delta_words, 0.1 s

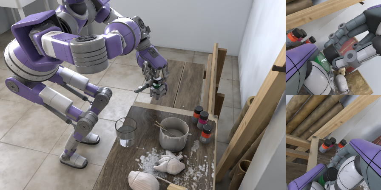R 58 566 808, 1 100 1, 78 0 -62, 26, tips 14 26 124, 24 66 125, 6 67 125, -10 43 56. L 28 611 753, -50 -1 -86, -86 0 50, 30, tips 15 12 123, 20 -33 74, 5 -32 73, -10 -28 68. Camera 942, 0 63 78, 100 0 0

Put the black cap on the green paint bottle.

R right 1 down 1 away 1 cw 26 close 15t504517495i499492498m500492497r500500500 L right 0 tipaway 0 open 1t500500500i500499496m500498496r500498497
